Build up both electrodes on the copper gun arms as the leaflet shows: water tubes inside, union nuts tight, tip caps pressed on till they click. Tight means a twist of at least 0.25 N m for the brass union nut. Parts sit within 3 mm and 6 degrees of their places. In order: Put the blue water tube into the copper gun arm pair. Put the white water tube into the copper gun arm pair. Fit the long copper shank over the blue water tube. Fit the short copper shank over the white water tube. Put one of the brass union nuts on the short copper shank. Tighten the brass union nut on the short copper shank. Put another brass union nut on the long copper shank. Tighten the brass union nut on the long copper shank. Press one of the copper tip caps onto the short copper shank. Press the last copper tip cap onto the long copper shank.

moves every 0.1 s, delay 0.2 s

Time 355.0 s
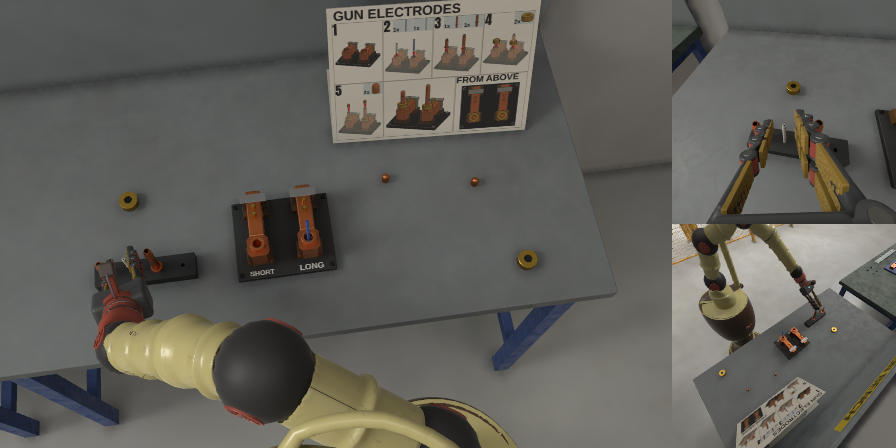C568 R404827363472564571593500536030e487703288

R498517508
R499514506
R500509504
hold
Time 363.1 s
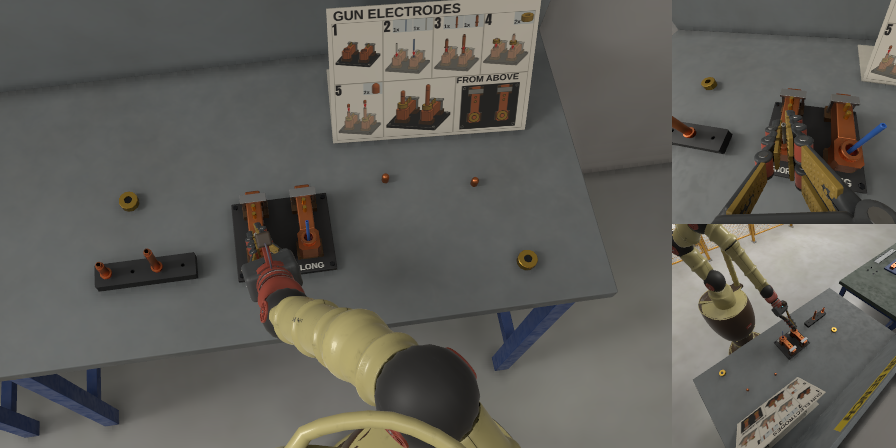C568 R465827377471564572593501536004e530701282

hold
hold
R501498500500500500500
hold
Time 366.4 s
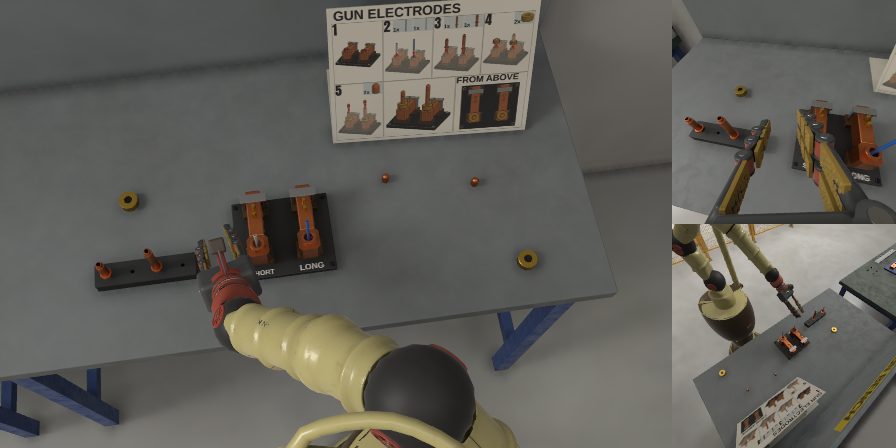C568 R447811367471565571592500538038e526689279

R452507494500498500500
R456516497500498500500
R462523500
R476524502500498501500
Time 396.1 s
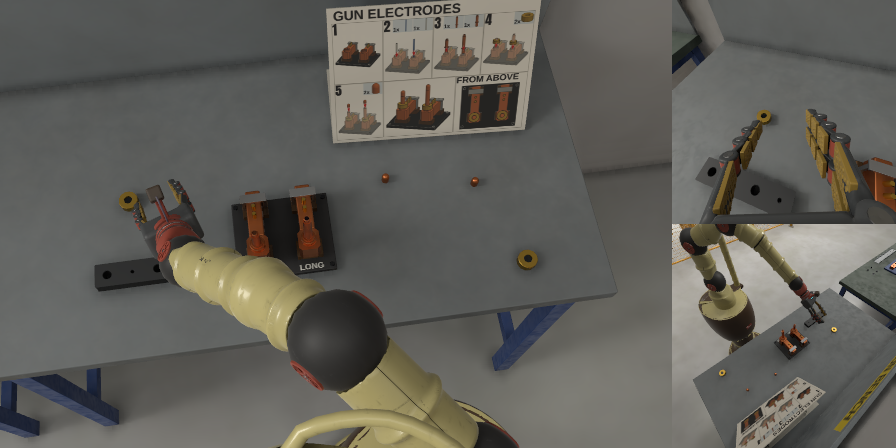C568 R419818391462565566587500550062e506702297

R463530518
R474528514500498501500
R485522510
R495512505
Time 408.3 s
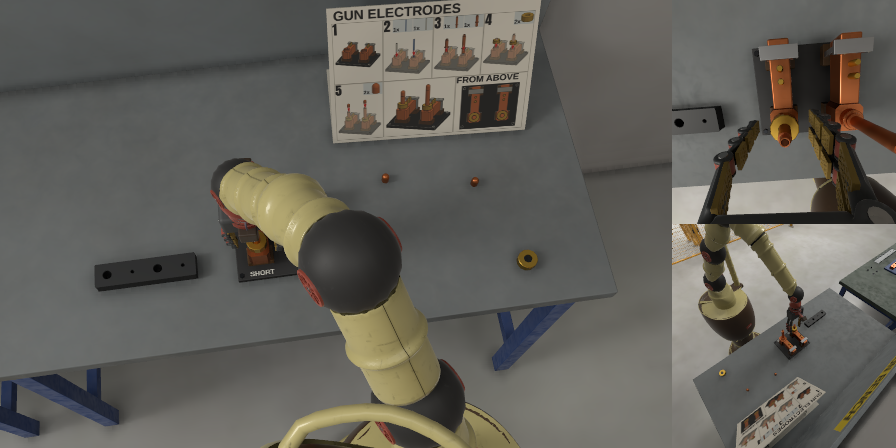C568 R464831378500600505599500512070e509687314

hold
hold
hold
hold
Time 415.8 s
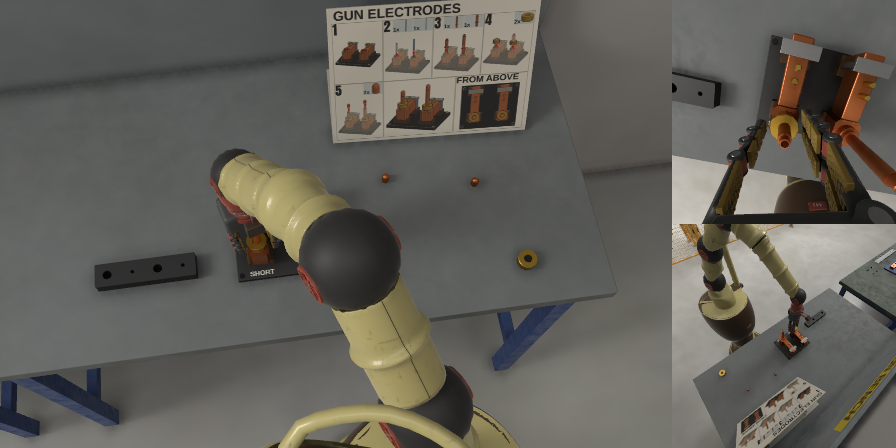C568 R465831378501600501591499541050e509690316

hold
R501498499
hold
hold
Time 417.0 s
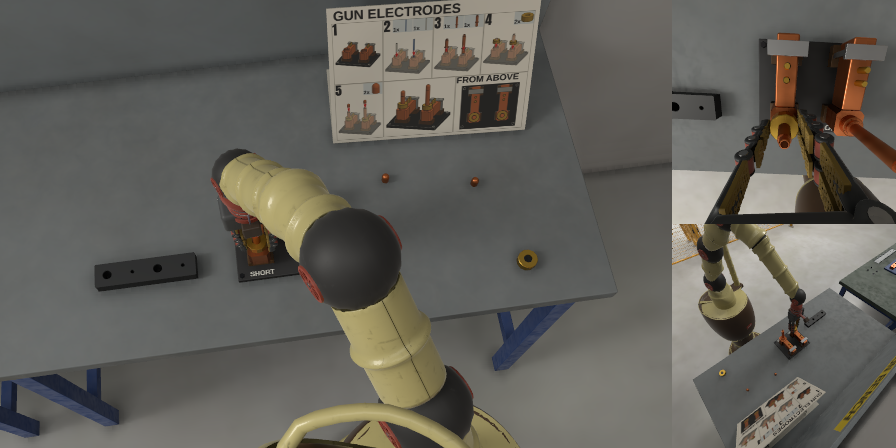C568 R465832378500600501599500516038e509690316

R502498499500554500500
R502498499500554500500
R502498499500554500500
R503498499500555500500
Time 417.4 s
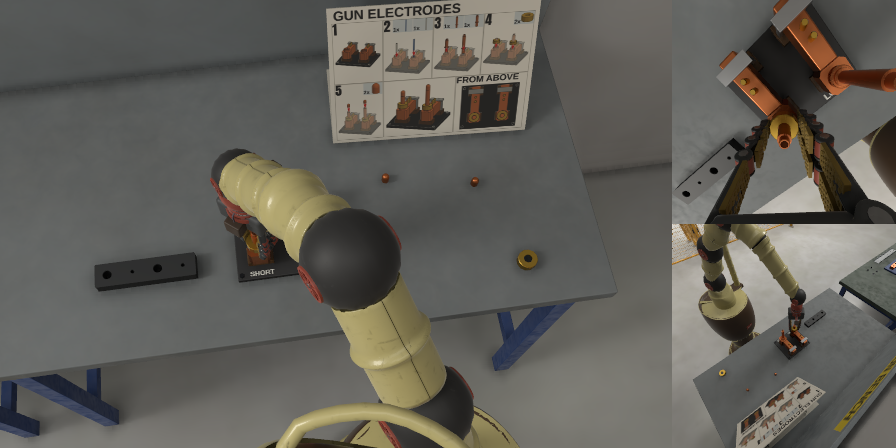C568 R465832378500600501582500442038e509690316

R503498499500555500500
R503498499500554500500
R503498499500554500500
R503498498500554500500
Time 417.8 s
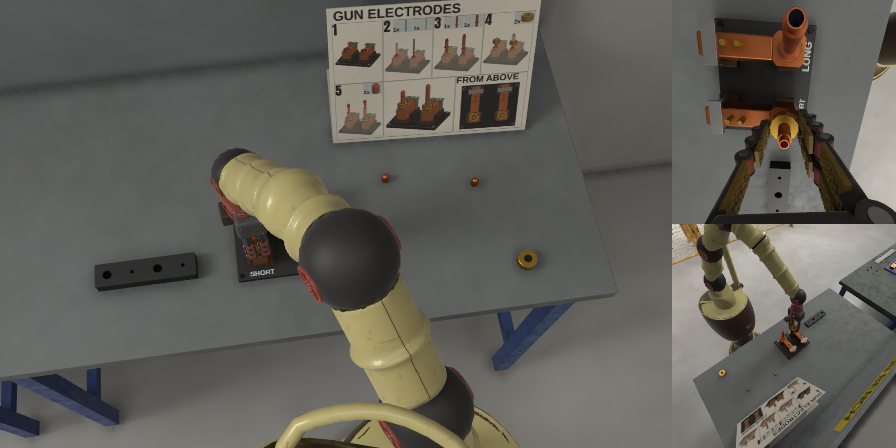C568 R465832378500600500517500401038e509690316

R502498498500554500500
R502498498500554500500
R502498498500555500500
R502498498500555500500
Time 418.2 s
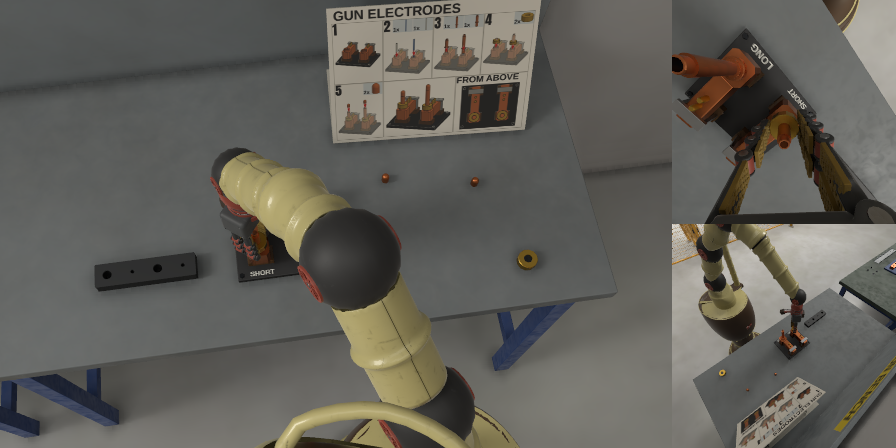C568 R465832378500600500443500418038e509690316

R502498498500554500500
R502498498500554500500
R502498498500554500500
R502498498500554500500
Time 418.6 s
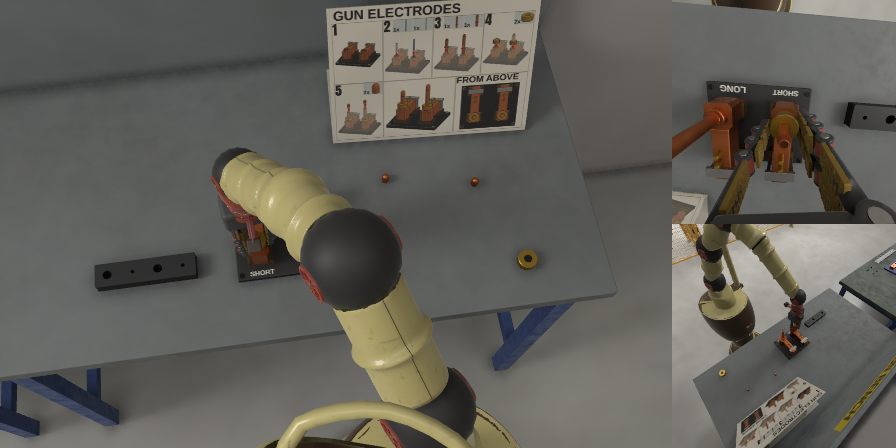C568 R465832378500600500404500473038e509690316

R502498498500554500500
R501498498500555500500
R501498498500555500500
R501498498500554500500
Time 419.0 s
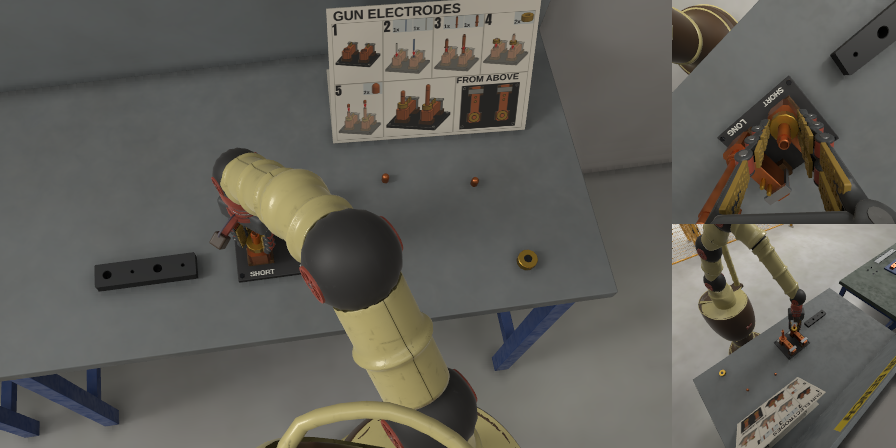C568 R465832378500600500417500556038e510691315

R501498499500554500500
R501498499500554500500
R501498499500554500500
R501498499500554500500
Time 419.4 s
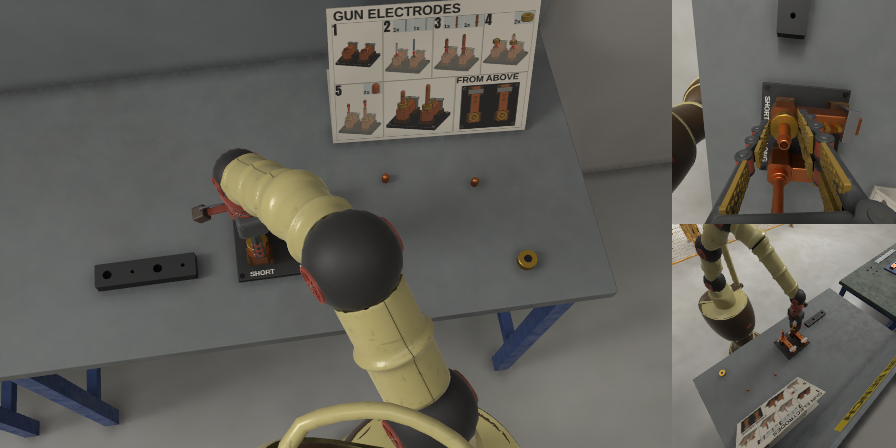C568 R465832378500600500481500598038e509691315

R501498499500553500500
R501498499500537500500
Re494499509
R502498499500503500500
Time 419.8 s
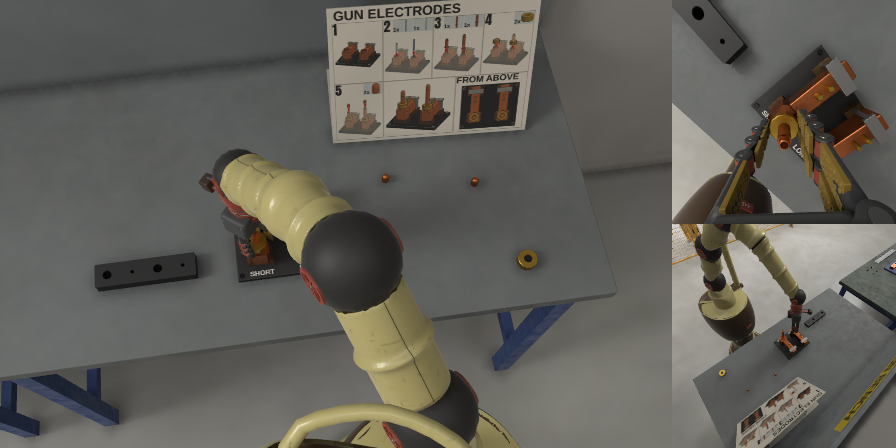C568 R465832378500600500555500583038e509691315

Re494499509
hold
hold
R502498499500500500512
hold
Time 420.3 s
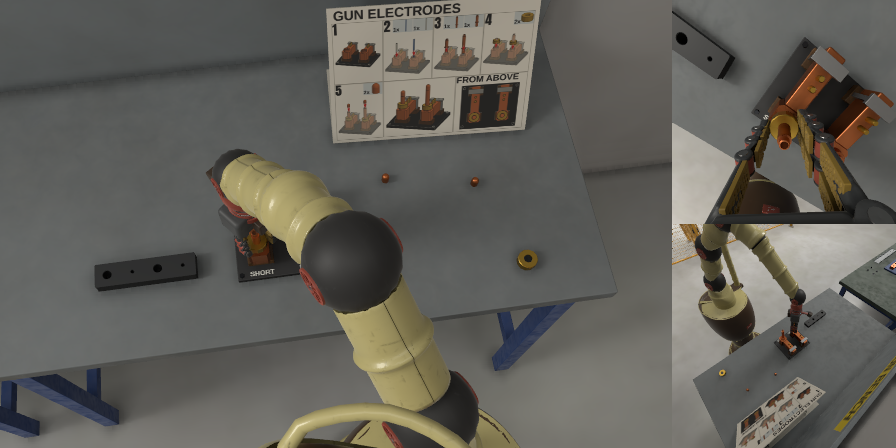C568 R465832378500600500566500575038e510691315

hold
hold
hold
hold
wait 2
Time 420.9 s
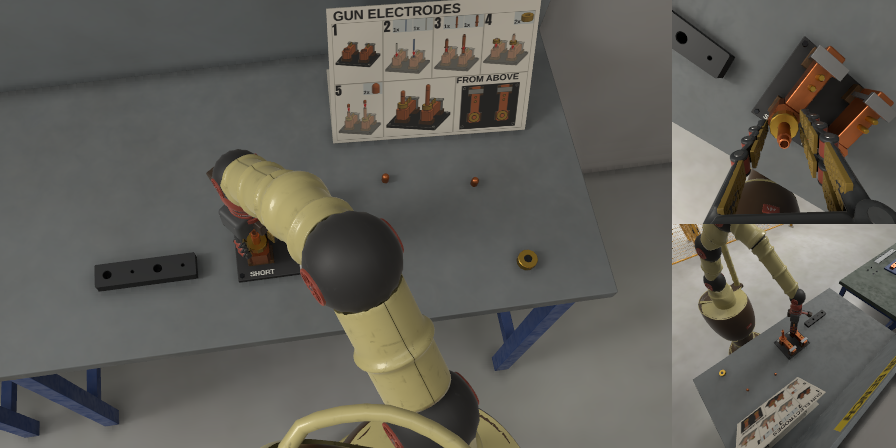C568 R465832378500600500566500575049e510691315

R501498500500498500500
R501498500500482500500
R501498500500462500500
R501499499500450500500
R501498499500447500500
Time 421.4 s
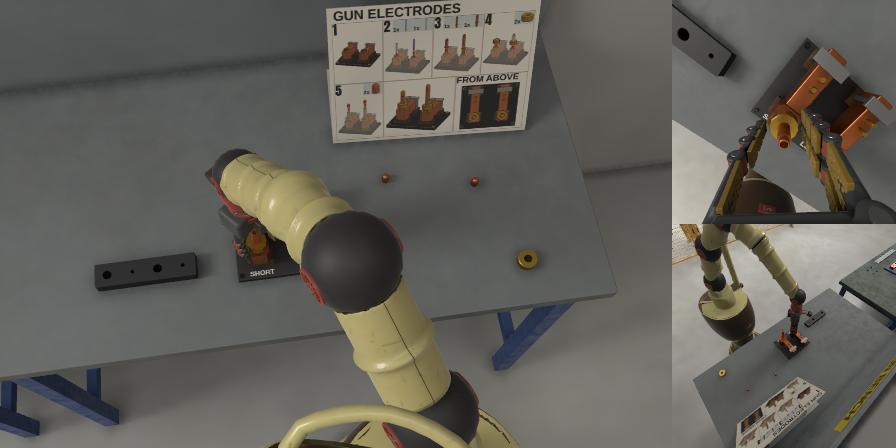C568 R465832378500600500559500581050e509691315

R502498499500446500500
R502498500499446500500
R502498500499446500500
R501498500500446500500
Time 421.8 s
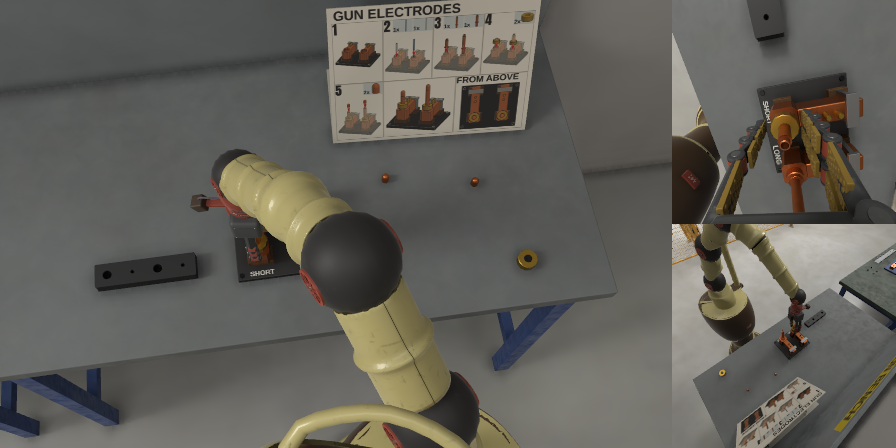C568 R465832378500600501488500599050e509691315

R501499499500447500500
R501499499500447500500
R502498499500446500500
R502498499500446501500
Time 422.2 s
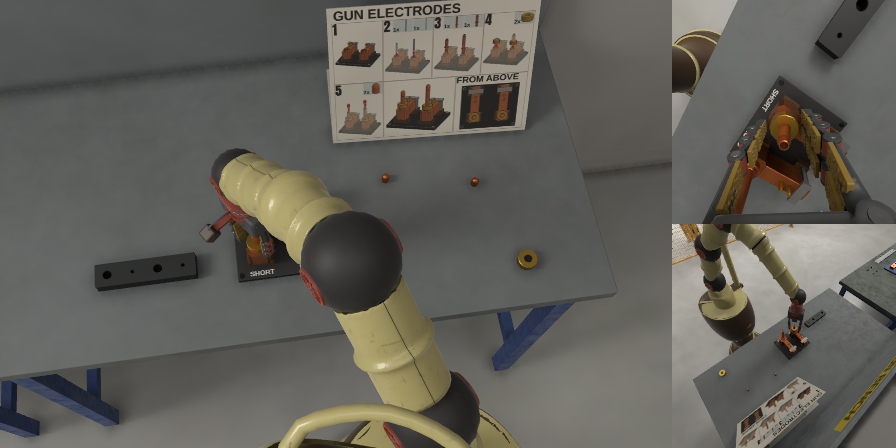C568 R465832378501600500422500562050e509691315

R502498499499446500500
R502499500499446500500
R501499500500446500500
R501499500500447500500
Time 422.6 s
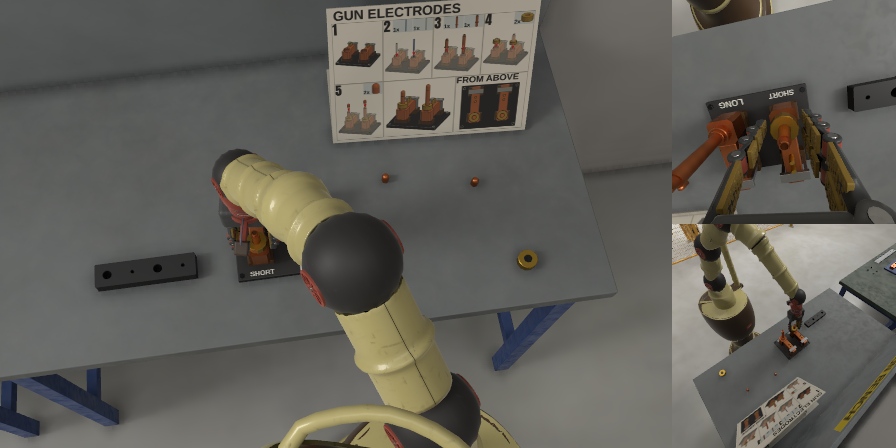C568 R465832378500600500401500489050e510691315

R501498499500447500500
R502498499500446501500
R502498499500446501500
R502498500500446500500
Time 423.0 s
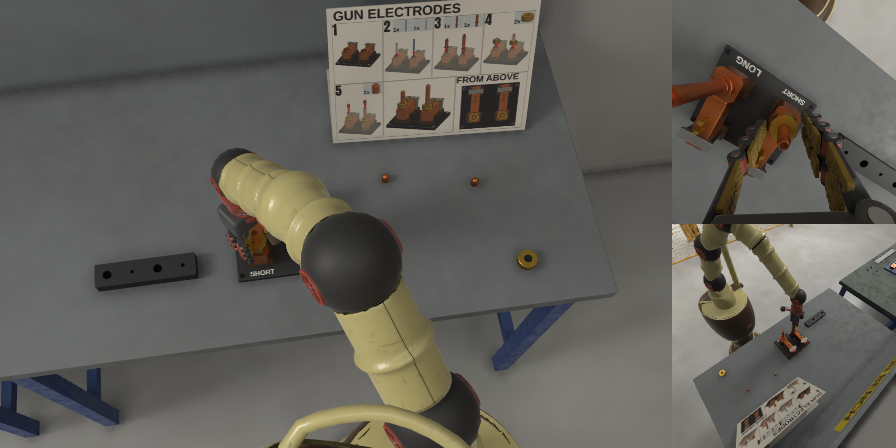C568 R465832378501600500437500422050e509691315

R501499500500446500500
R500499500500447500500
R501498499500447500500
R501498499500446500500
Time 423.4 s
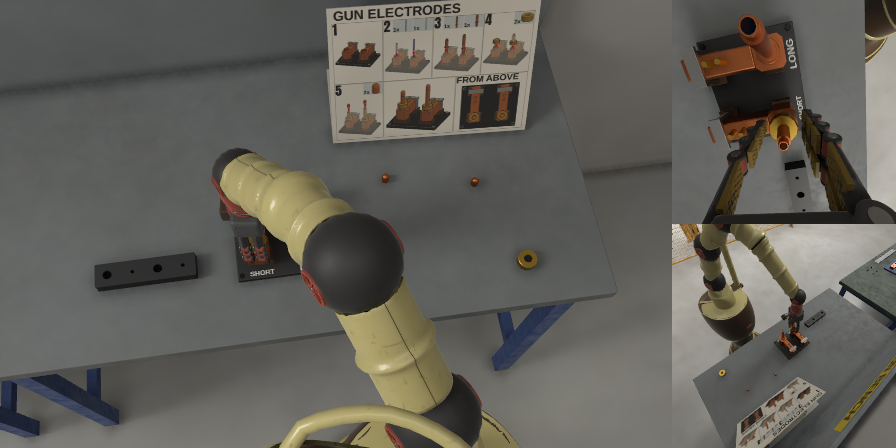C568 R465832378500600500510500401050e510691315

R502498499500446501500
R501498500500446501500
R502498500500447500500
R501498500500447500500
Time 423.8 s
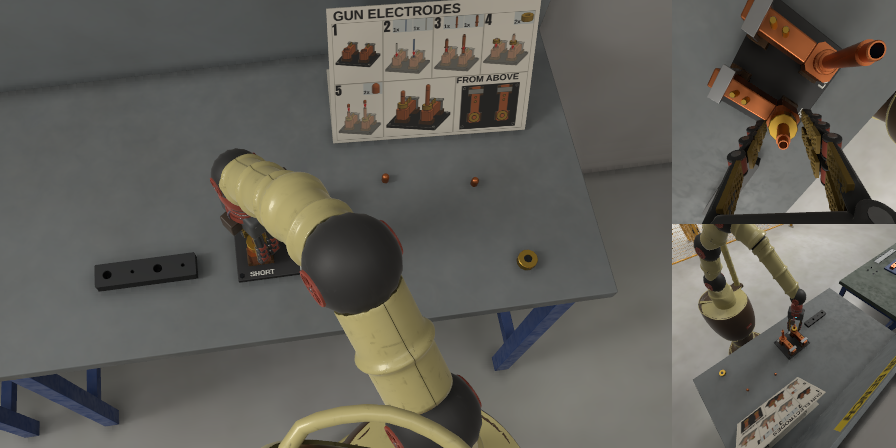C568 R465832378501600500577500436050e510691315

R501499499500446500500
R501499499500447500500
R502498499500464500500
R502498499500485501500
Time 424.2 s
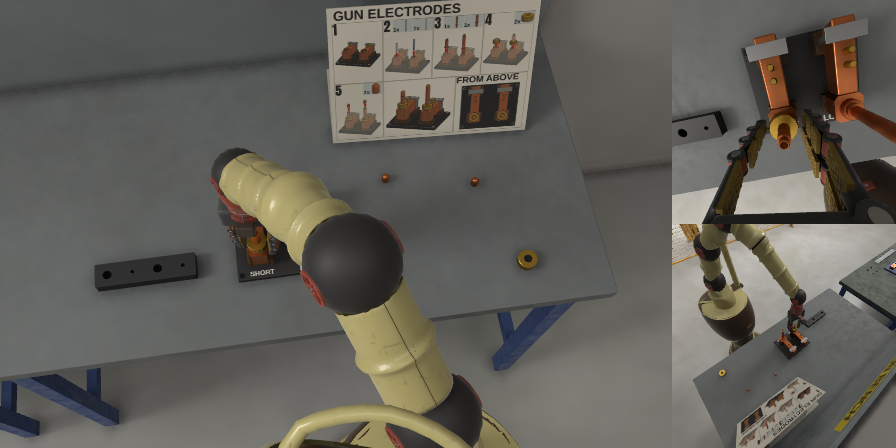C568 R465832378501600500600499499050e510692315

hold
R502499499500500500500
R501498500
hold
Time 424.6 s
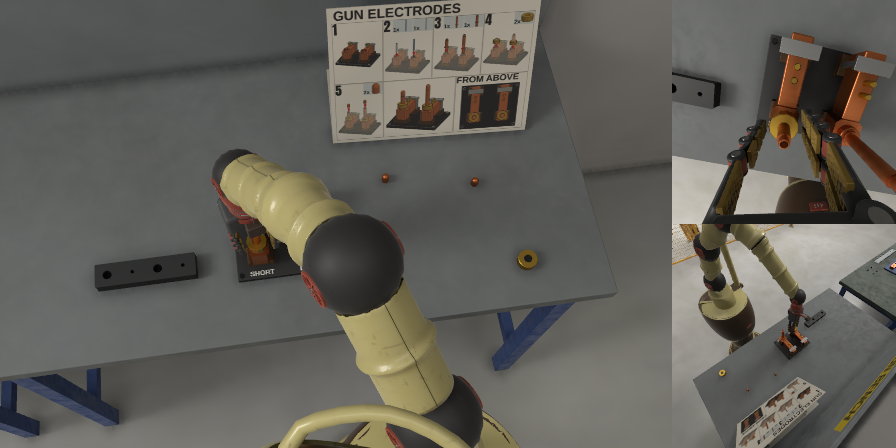C568 R465832378500600500591500540050e510691315

hold
hold
R502498499500500500478
hold
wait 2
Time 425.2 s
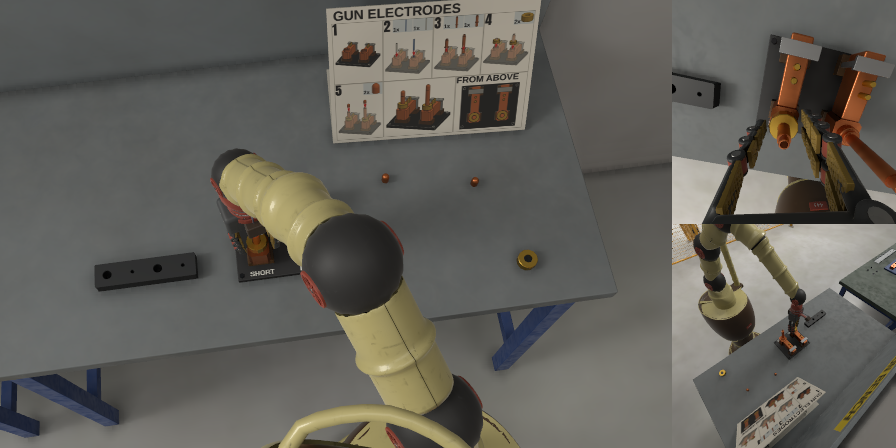C568 R465832378501600500591499540050e510692315

hold
hold
hold
hold
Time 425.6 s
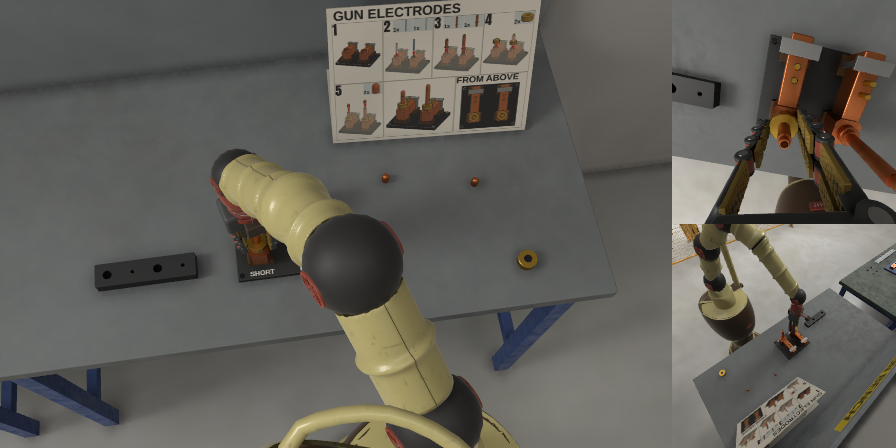C568 R465832378501600500591499540038e510692315

hold
hold
R501499500500508500500
R501499500500528500500
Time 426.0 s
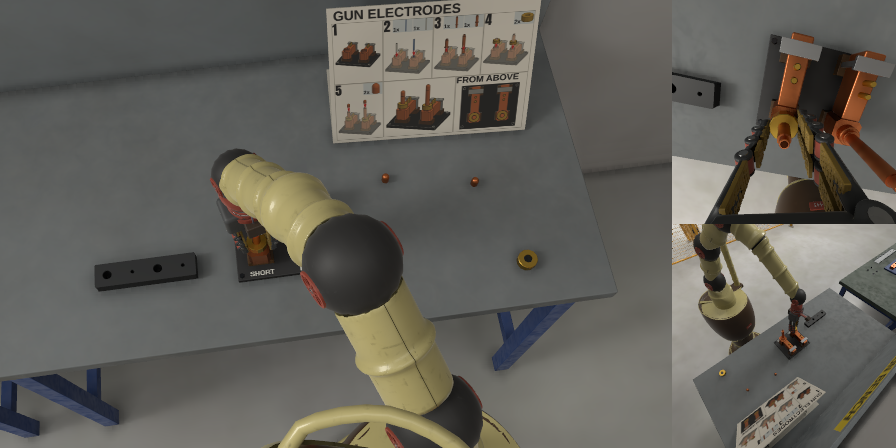C568 R465832378501600500591499540038e510692315

R501499500500546500500e497501505
R502499500500553500500
R502499500500554500500
R502499500500554500500
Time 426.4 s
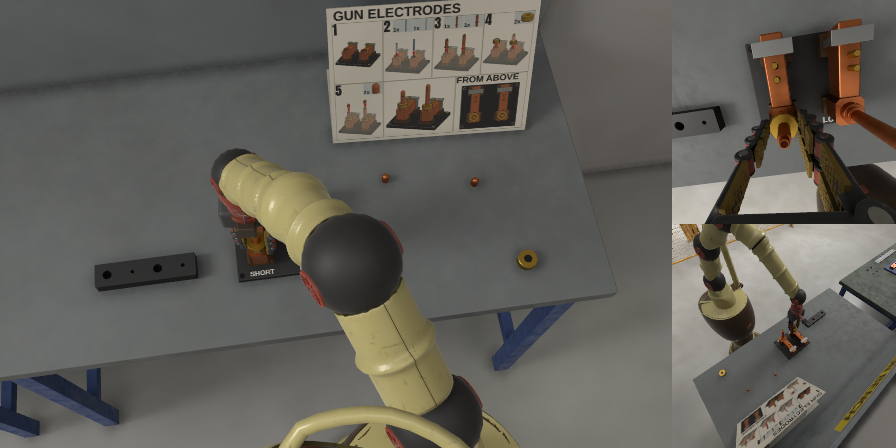C568 R465832378501600500600499496038e509691315

R502499500500554500500
R503499500500554500500
R503499500500554500500
R503499499500554499500
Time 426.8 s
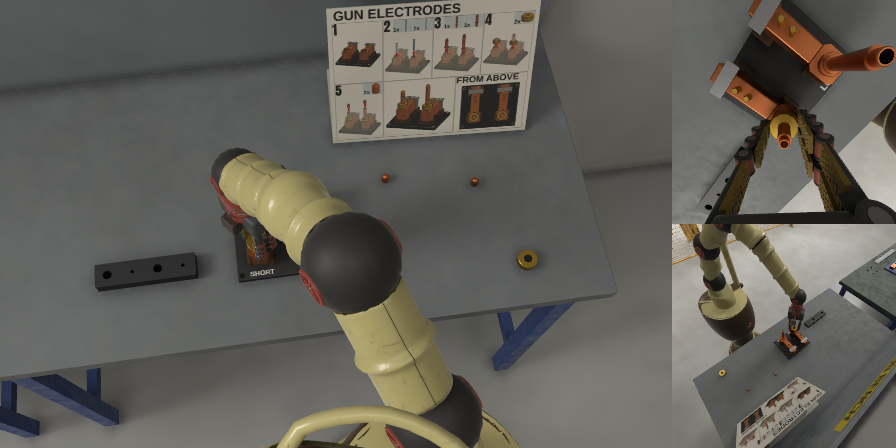C568 R464832378500600500575500434038e509691315

R503499499500554499500
R503499499500554499500
R503499499500553499500
R503499498500553499500
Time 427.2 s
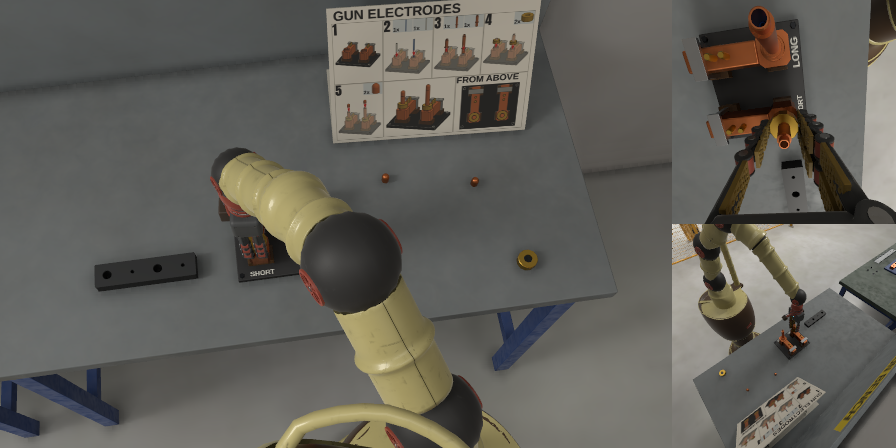C568 R464832378500600500506500400038e510691315

R503499498500554499500
R503499498500554499500
R503499498500554499500
R503499498500554499500
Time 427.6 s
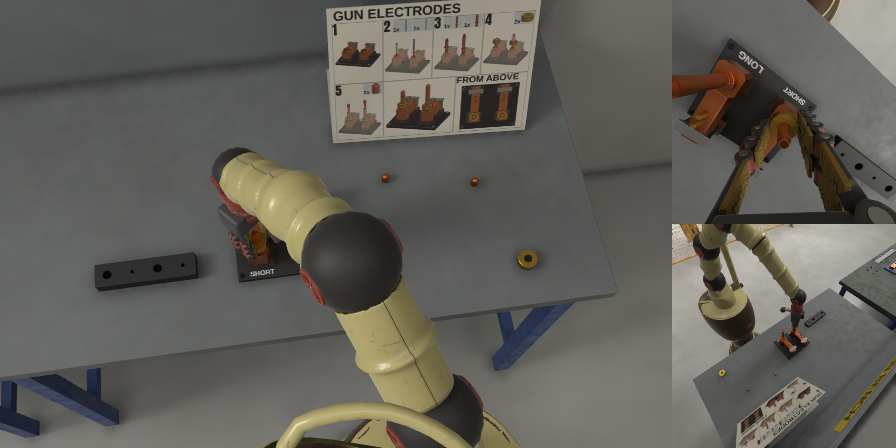C568 R464832378500600500427500431038e510691315

R503499497500554499500
R502499497500554499500
R502499497500554499500
R502499497500554499500
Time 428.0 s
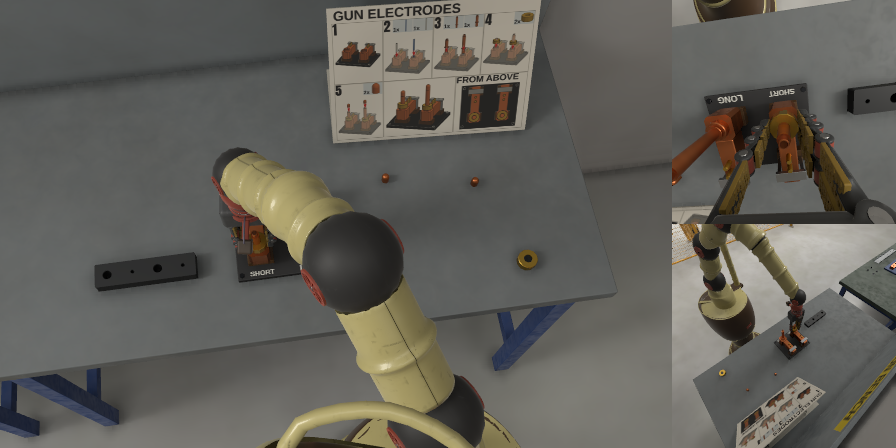C568 R465832379500600500400500492038e510691315

R502499497500554500500
R501499498499554500500
R501499498499554500500
R501499498500554500500
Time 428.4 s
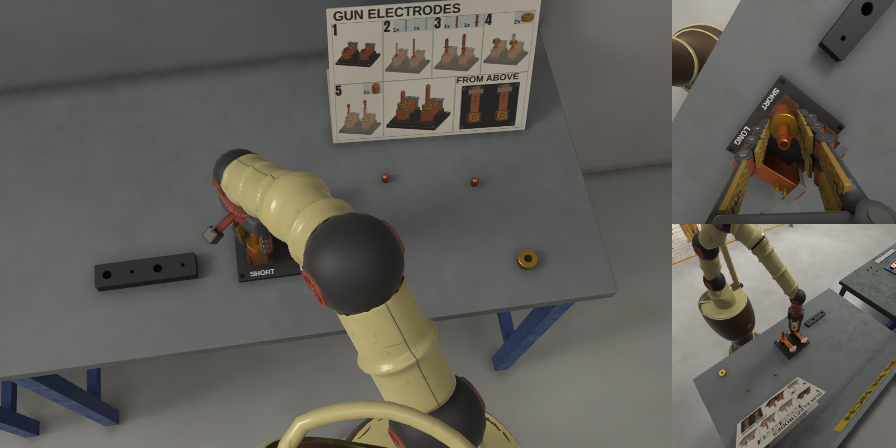C568 R465832378500600501431500572038e510691315

R501499498499553500500
R501499498499553500500
R501499499500554500500
R501499499500554500500
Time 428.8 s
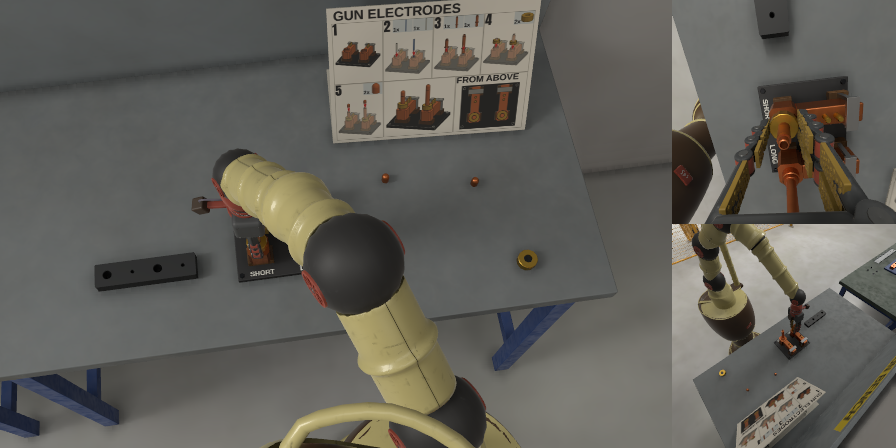C568 R465832378500600500501500600038e510692315

R501499499500546500500
R501499499500526500500
hold
hold
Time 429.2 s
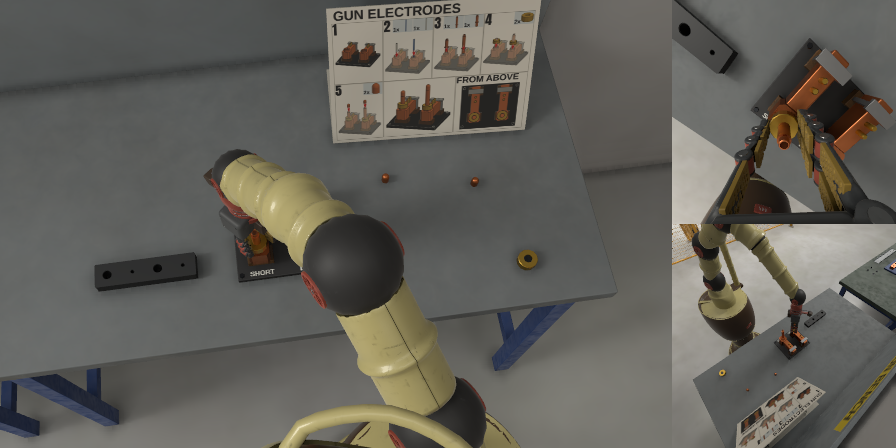C568 R465832378500600500565499576038e510692315

R501499500500500500512
hold
hold
hold
hold
